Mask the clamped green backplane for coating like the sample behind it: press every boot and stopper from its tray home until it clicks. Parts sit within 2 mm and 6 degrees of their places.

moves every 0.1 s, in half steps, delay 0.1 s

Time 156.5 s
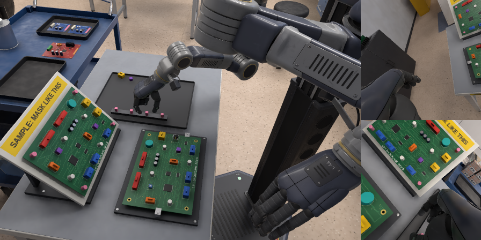C545 R474670435500600499402500482022t515521625i516572625m506544574r490540566l478539560e566646471 L550611307500600500594500533096t515512623i521394624m504394625r487393622l472396602e521553362

R460504614502484502500
R460506614502484502500
R458506614500484500500
R458506614500484500500e411494435
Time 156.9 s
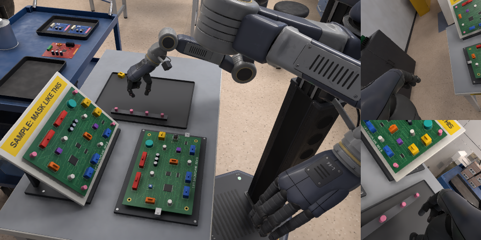C545 R466671457500600500404500472022t515521625i516572625m506544574r490540566l478539560e562646466 L550611307500600500594500533096t515512623i521394624m504394625r487393622l472396602e521553362

R458506614502484500500
R460506612502484500500
R462506613502486500500
R469516592502488500500
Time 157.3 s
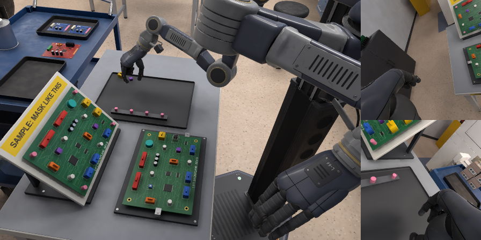C545 R456672482500600499408500461022t515521625i516572625m506544574r490540566l478539560e540643455 L550611307500600500594500533096t515512623i521394624m504394625r487393622l472396602e521553362

R478524567502492500500
R490528537
R497526514
R502516502502500502500
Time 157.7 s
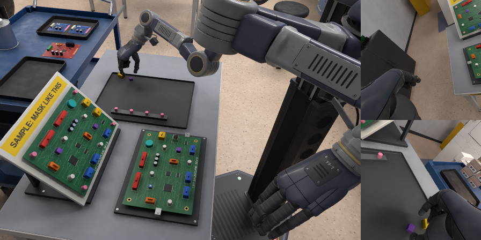C545 R451677497501600499411500455022t515521625i516572625m506544574r490540566l478539560e526638460 L550611308500600500594500533096t515512623i521394624m504394625r487393622l472396602e521553362

hold
R502500498
hold
hold
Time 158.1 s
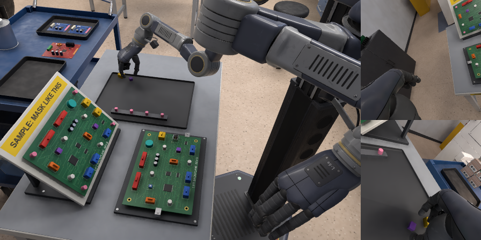C545 R451679497500600499411499455022t515521625i516572625m506544574r490540566l478539560e527639460 L550611307500600500594500533096t515512623i521394624m504394625r487393622l472396602e521553362

hold
hold
R502498498
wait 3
R506510499500498500500t500510500i499492500
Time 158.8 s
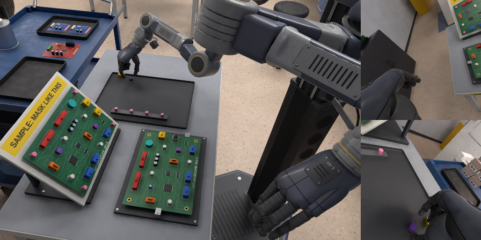C545 R451679497500600500411499455022t515521625i516572625m506544574r490540566l478539560e527639460 L550611307500600500594500533096t515512623i521394624m504394625r487393622l472396602e521553362

R508520500t500513500i500488500
R506518501t500513500i500488500
R502510500t500503499i500498499
Rt500502499i500498499m500500499r500500499l501500499
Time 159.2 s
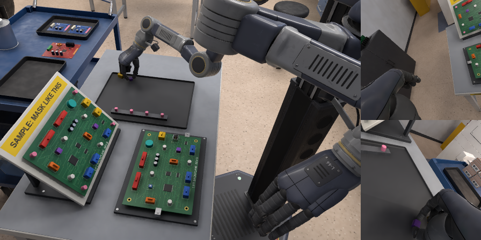C545 R452683497500600500411500454004t515533625i515561626m506544574r490540566l478539560e528639461 L550611307500600500594500533096t515512623i521394624m504394625r487393622l472396602e521553362

R502502500t500502499
Ri500498500m500500498
Ri500498500
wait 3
Rl500500499
hold
R502498498
R502494498
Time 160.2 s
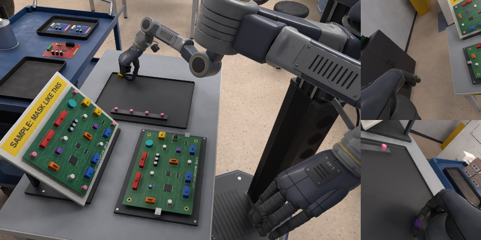C545 R452683497500600500411500454004t515533624i516560625m506544572r490540565l479539558e528639460 L550611307500600500594500533096t515512623i521394624m504394625r487393622l472396602e521553362

R502486498
R503470496
R505456487502502498500
R513454449500508498500e526508473
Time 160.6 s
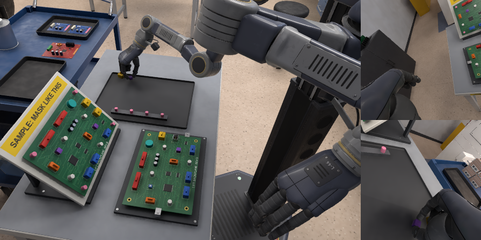C545 R452679497500600500411500454004t515533624i516560625m506544572r490540565l479539558e528639460 L550611307500600500594500533096t515512623i521394624m504394625r487393622l472396602e521553362

R525460411500514500500e563520464
R531474390500516500500e593526476
R531486382500516500500
R531494380500514500500
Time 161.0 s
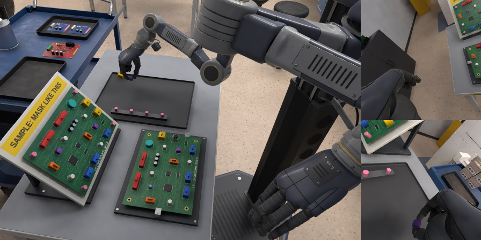C545 R456672480500600501407500462004t515533624i516560625m506544572r490540565l479539558e541643455 L550611307500600500594500533096t515512623i521394624m504394625r487393622l472396602e521553362

R531496382498514500500
R531496382498516500500
R529496379498516500500
R529496379498516500500
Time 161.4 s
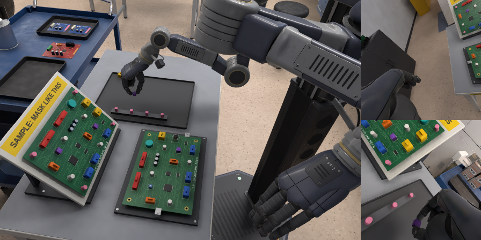C545 R463671451500600501403501474004t515533624i516560625m506544572r490540565l479539558e560646463 L550611307500600500594500533096t515512623i521394624m504394625r487393622l472396602e521553362

R531494380498516500500
R531494380498516500500
R531494382498516500500
R531496382498516500500
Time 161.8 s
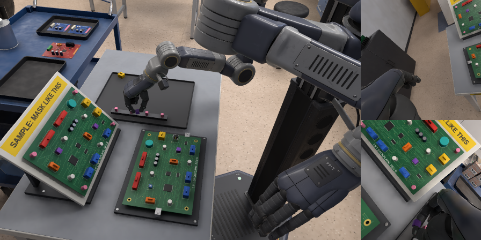C545 R468670427500600500401500484004t515533624i516560625m506544572r490540565l479539558e560646463 L550611307500600500594500533096t515512623i521394624m504394625r487393622l472396602e521553362

R531496382500516500500
R531494382500516500500e486486428
R531494382500516500500
R531494380500514500500
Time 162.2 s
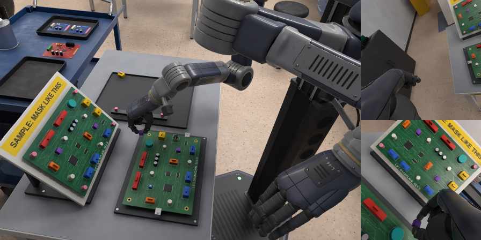C545 R475669398500600500400500498004t515533624i516560625m506544572r490540565l479539558e556643447 L550611307500600500594500533096t515512623i521394624m504394625r487393622l472396602e521553362

R531494382500514500500
R531494382498516500500
R529498388498516500500
R525510409500510500500
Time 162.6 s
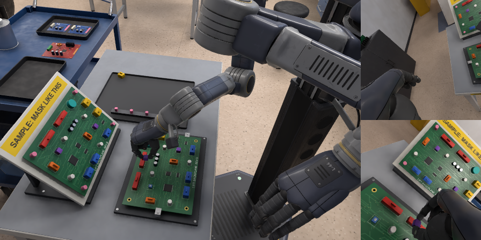C545 R481668371500600500400500509004t515533624i516560625m506544572r490540565l479539558e553635429 L550612307500600500594500533096t515512623i521394624m504394625r487393622l472396602e521553362

R517524436500506500500
R509530465498504500500
R504526489
R502516500
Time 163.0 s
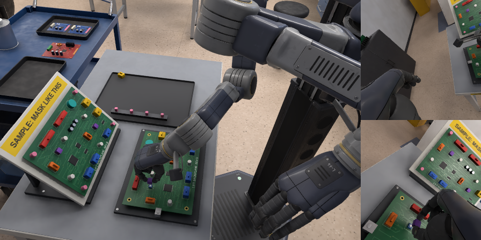C545 R484674359501600501401500514004t515533624i516560625m506544572r490540565l479539558e552631422 L550612307500600500594500533096t515512623i521394624m504394625r487393622l472396602e521553362

hold
hold
hold
hold
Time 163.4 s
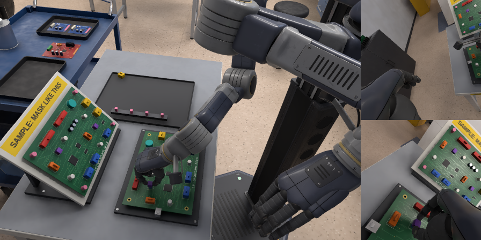C545 R484675359501600500401501514004t515533624i516560625m506544572r490540565l479539558e552631423 L550612307500600500594500533096t515512623i521394624m504394625r487393622l472396602e521553362

hold
R501498504
R499498506
hold
R502498502
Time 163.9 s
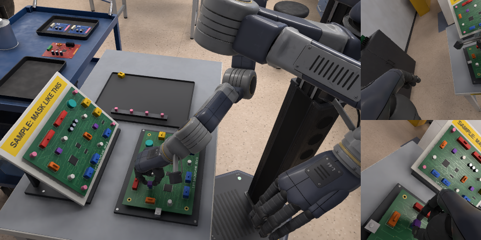C545 R484675359501600500401501514004t515533624i516560625m506544572r490540565l479539558e551631423 L550612307500600500594500533096t515512623i521394624m504394625r487393622l472396602e521553362

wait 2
R502500502500504502500
R503500505
R504504503500502500500
R502508502500502500500
